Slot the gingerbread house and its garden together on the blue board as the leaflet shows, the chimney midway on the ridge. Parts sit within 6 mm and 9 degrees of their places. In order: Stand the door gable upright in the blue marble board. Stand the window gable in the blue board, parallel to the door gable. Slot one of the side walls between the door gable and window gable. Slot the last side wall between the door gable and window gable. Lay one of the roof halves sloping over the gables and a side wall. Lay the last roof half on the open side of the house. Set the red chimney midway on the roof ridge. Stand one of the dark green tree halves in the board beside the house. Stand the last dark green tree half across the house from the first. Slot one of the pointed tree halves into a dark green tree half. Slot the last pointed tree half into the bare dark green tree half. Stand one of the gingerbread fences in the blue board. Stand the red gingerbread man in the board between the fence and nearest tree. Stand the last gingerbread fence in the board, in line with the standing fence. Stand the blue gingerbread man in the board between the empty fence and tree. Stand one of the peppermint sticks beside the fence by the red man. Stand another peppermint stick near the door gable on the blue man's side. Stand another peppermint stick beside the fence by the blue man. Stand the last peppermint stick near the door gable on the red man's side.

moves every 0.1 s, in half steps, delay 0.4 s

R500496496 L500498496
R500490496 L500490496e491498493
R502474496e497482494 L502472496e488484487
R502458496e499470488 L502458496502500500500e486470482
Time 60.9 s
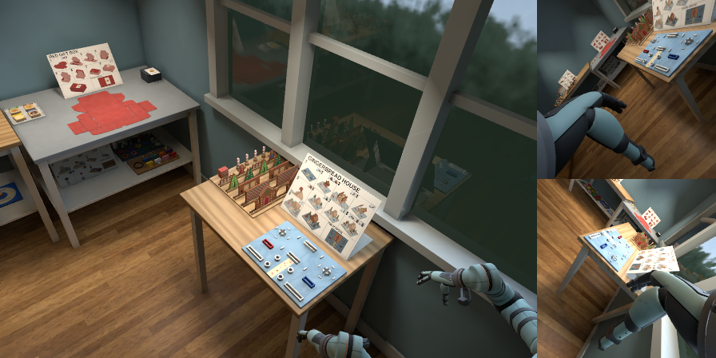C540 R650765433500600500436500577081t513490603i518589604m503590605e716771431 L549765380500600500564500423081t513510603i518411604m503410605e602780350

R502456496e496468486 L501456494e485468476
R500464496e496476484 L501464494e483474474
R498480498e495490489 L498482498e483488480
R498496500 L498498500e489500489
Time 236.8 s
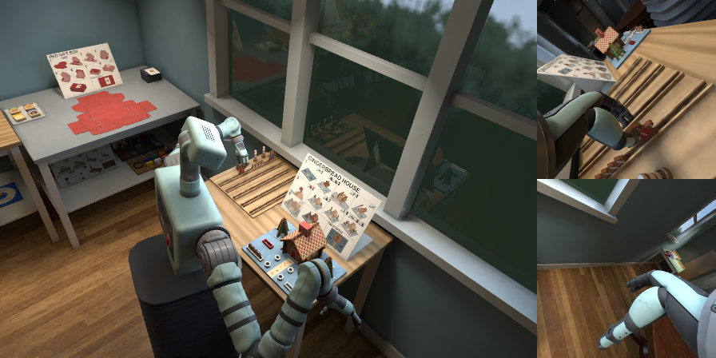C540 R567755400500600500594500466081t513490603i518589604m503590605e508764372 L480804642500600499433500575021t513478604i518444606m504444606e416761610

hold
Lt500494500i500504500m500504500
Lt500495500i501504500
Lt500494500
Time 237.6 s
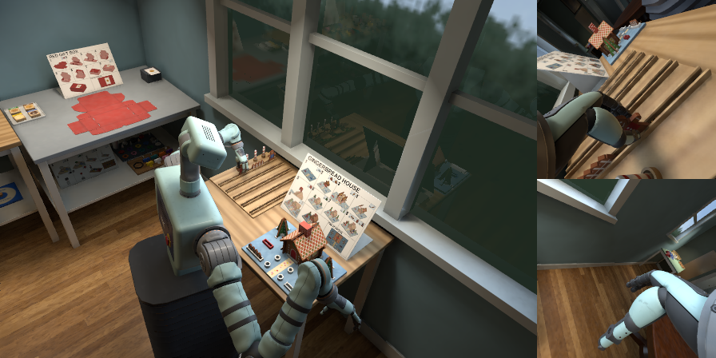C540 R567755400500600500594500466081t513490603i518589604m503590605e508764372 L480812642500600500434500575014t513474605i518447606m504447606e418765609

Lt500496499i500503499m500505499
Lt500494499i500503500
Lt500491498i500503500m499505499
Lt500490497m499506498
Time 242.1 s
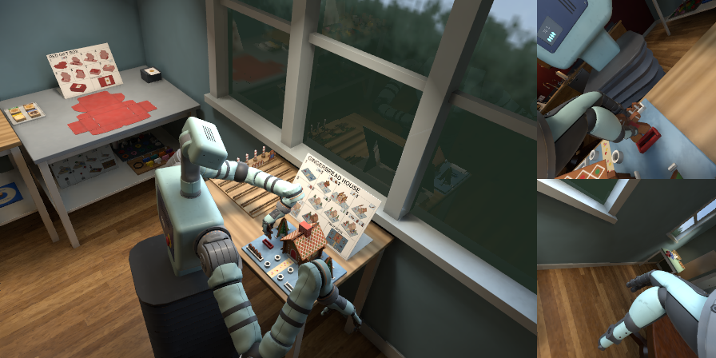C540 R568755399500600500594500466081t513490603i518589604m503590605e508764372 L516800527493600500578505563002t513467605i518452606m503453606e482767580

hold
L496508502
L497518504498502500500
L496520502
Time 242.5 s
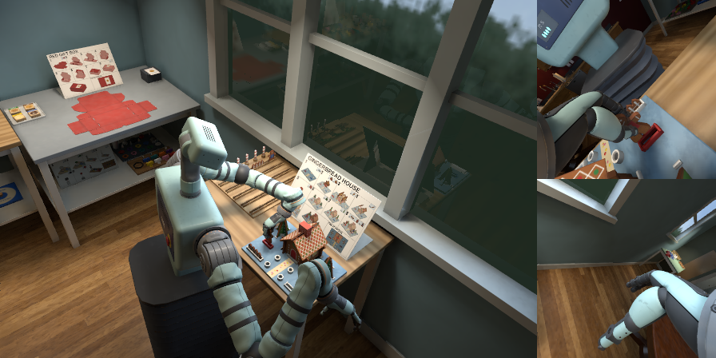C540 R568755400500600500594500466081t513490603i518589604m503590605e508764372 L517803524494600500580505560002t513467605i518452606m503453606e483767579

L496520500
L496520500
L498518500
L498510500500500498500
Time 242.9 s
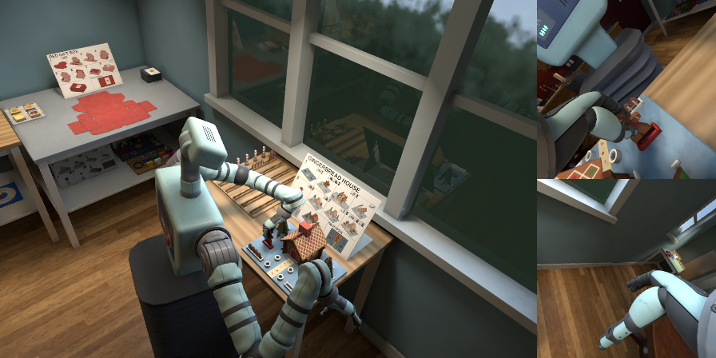C540 R568755399500600500594500466081t513490603i518589604m503590605e508764372 L517805524494600500580505560002t513467605i518452606m503453606e482769578

hold
hold
hold
hold
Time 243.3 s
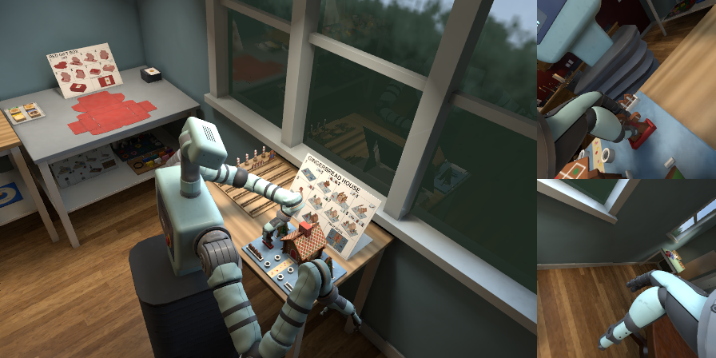C540 R568755400500600500594500466081t513490603i518589604m503590605e508764372 L516810524494600500580505560002t513467605i518452606m503453606e481772577

hold
L496498502
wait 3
Lt499499500i500503499m500501500
Lt501500500i500501500m500501500
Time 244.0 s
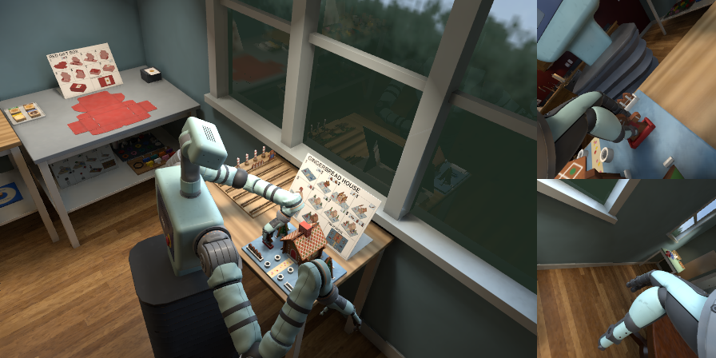C540 R568755400500600500594500466081t513490603i518589604m503590605e508764372 L516811524494600499580505560002t513467605i518452606m503453606e480772577

Lt500501500i500499500m500499500
L498492502t500501500i500498500m500498500
L498472502t500502500i500497500m500497500
L498448500i500497500m500497500
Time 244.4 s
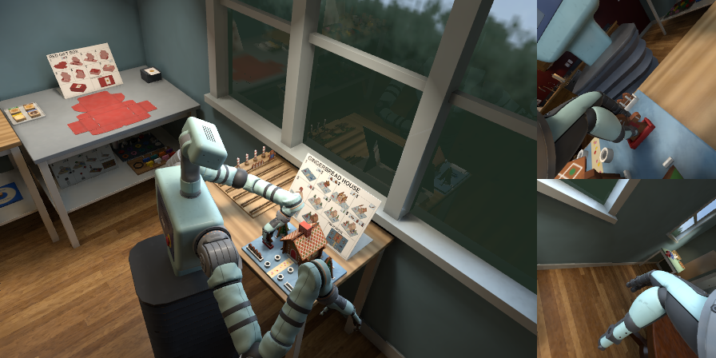C540 R568755400500600500594500466081t513490603i518589604m503590605e508764372 L516811524494600499580505560003t512468605i518452606m503452606e480772577

L498428502500494500500t500508499i500493499m500493499
L495420509500488500500
L487430522500478500500i500496499m501495499e488472538
L480446535500468500500t500503500m501498500
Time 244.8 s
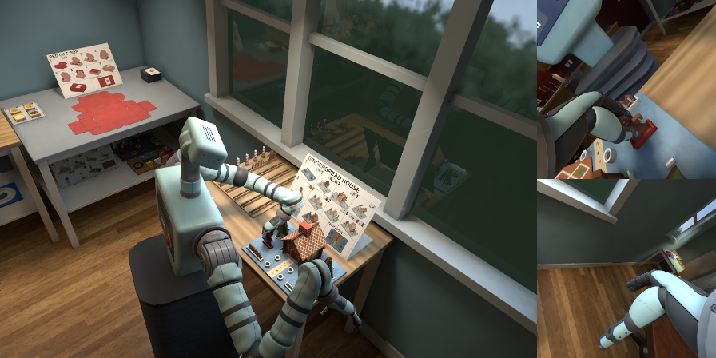C540 R568755400500600500594500466081t513490603i518589604m503590605e508764372 L516807524494600499580505560008t513470605i518449606m503450606e481771578

L477456541500464500500
L477460541498462500500
L479462541498462500500
L480464537500462500500
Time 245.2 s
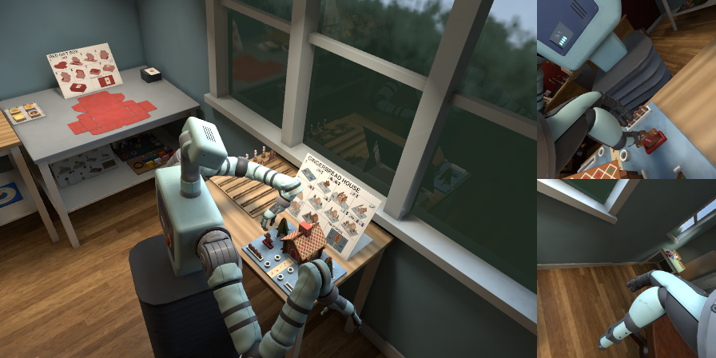C540 R568755399500600500594500466081t513490603i518589604m503590605e508764372 L515792528495600499572504569021t513477604i518443605m503444605e481762585

L480466535500464500500
L480468537500464500500
L480468537500462500500e452492532
L480470535500462500500e451494528
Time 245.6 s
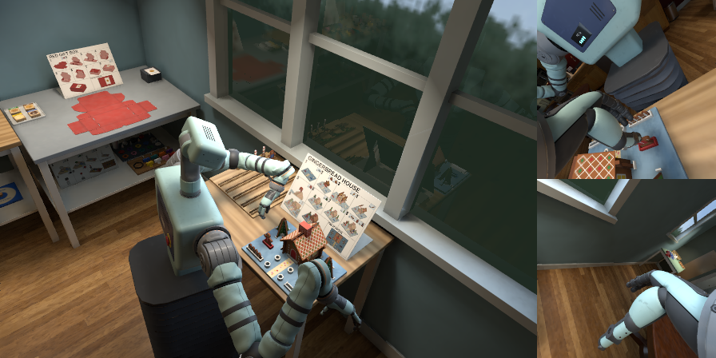C540 R568755400500600500594500466081t513490603i518589604m503590605e508764372 L511783536496600497549504587022t512478605i518443605m504443605e472760596

L480470535500464500500e451488528
L482470534502464500500e451484526
L482472532500462500500
L482472532500462500500
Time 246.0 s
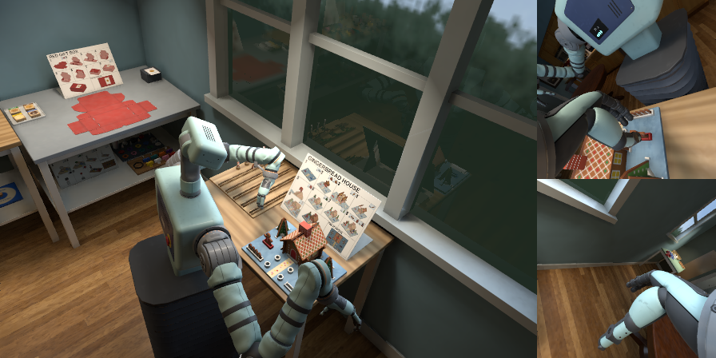C540 R568755400500600500594500466081t513490603i518589604m503590605e508764372 L507777544498600497522504597022t512478605i518443605m504443605e461758604

L482472532500464500500
L482470532500464500500
L482472532500464500500
L482472532502462500500
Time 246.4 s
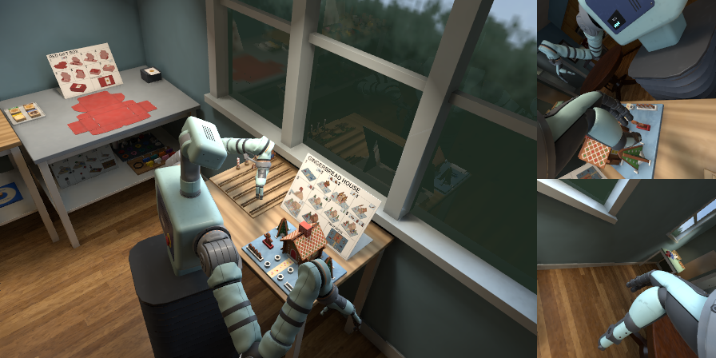C540 R568755400500600500594500466081t513490603i518589604m503590605e508764372 L504771551499600497494503600022t512478605i518443605m504443605e449755610

L480472533502462502500
L480472533500464502500e449474508
L482472532500464500500
L482472534502464500500
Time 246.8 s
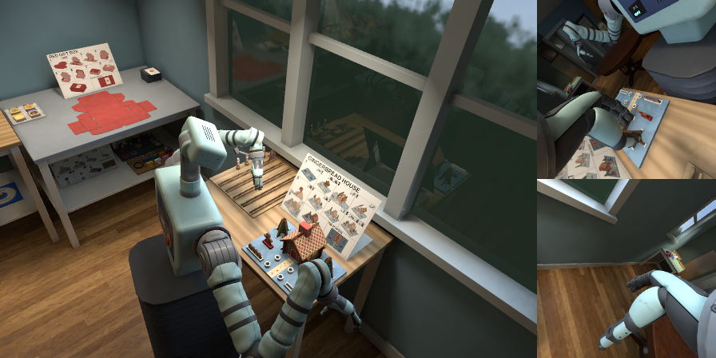C540 R568755400500600500594500466081t513490603i518589604m503590605e508764372 L500765559500600497466503594022t512478605i518443605m504443605e437749614

L482472534502462500500
L480472533500462500500
L480472535500464500500
L480472537502464500500
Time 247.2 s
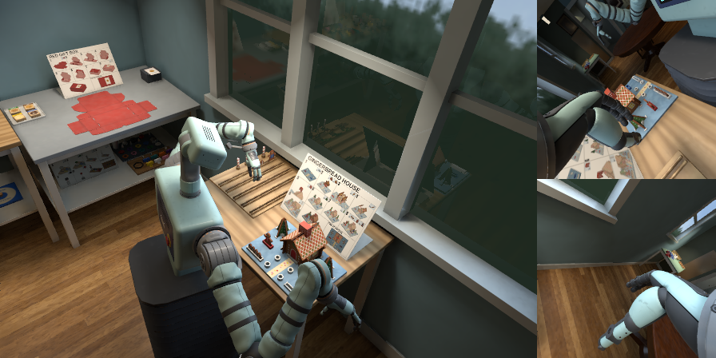C540 R568755400500600500594500466081t513490603i518589604m503590605e508764372 L496759566500600498441502581022t512478605i518443605m504443605e425743617

L480470537502462502500e450466490
L478470537500462502500
L479470539500464500500
L477470539502464500500
